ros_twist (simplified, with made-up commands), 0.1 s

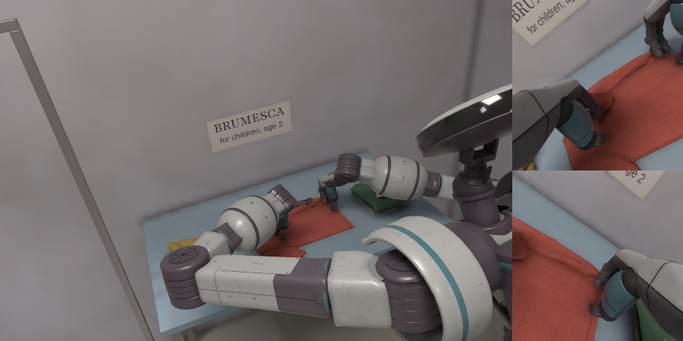R 801 -85 34, 0 -1 -100, 99 -11 0, 35, tips 22 30 153, 30 86 155, 6 85 155. L 765 158 33, 0 1 -100, -100 10 0, 35, tips 22 -30 153, 30 -85 155, 6 -86 155. Base. Camera -309 608 1030, 80 -29 -53, -42 -90 -13

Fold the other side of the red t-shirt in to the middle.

right_twist: {linear: {x: -0.012, y: -0.001, z: 0.019}, angular: {x: 0.00, y: 0.00, z: 0.00}}
right_gripper: {position: 0.035}
right_thumb: {thumb_x: 0.000, thumb_y: 0.000, thumb_z: 0.000}
right_index: {index_x: -0.002, index_y: -0.010, index_z: -0.001}
right_middle: {middle_x: 0.000, middle_y: 0.000, middle_z: 0.000}
left_twist: {linear: {x: -0.007, y: 0.002, z: 0.025}, angular: {x: 0.00, y: 0.00, z: 0.00}}
left_gripper: {position: 0.035}
left_thumb: {thumb_x: 0.000, thumb_y: 0.000, thumb_z: 0.000}
left_index: {index_x: 0.000, index_y: 0.000, index_z: 0.000}
left_middle: {middle_x: 0.000, middle_y: 0.000, middle_z: 0.000}
cmd_vel: {linear: {x: 0.000, y: 0.000}, angular: {z: 0.00}}
